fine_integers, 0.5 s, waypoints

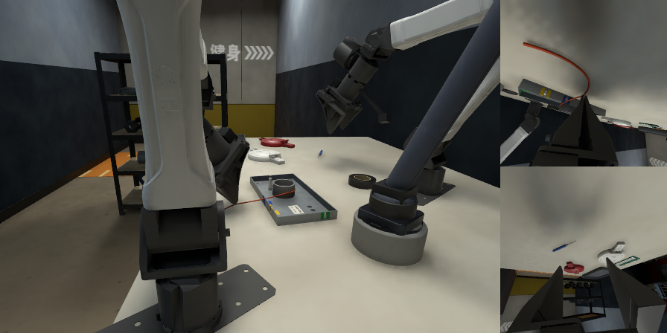R 320 -301 116, 58 4 -82, -16 98 -6, 75. L 252 120 19, 0 -67 -74, 99 8 -7, 2. Camera -164 385 241, 77 -57 -30, -60 -80 0
31994,-30132,11589,-2309,25157,-131,7500,25189,11991,1924,17083,18993,-7285,196

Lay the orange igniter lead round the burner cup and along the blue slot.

31993,-30129,11589,-2311,25157,-131,7500,26466,11222,1792,17046,19062,-7307,167
